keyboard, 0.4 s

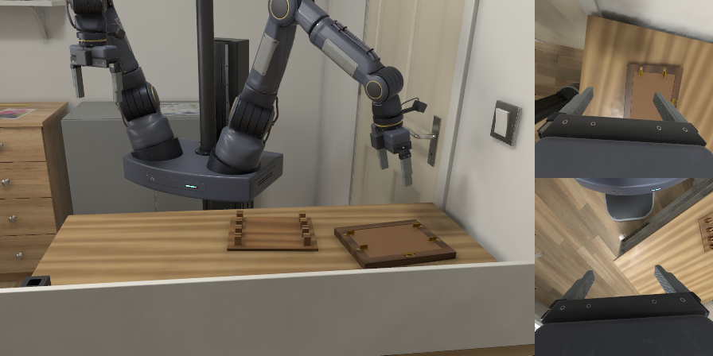R -419 238 1198, 0 100 0, 92 0 -40, 110. L 321 398 1107, 24 97 6, 24 0 -97, 110. Base. Camera 547, 1 35 94, 100 -2 0

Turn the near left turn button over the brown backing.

L> a2 r3 w2
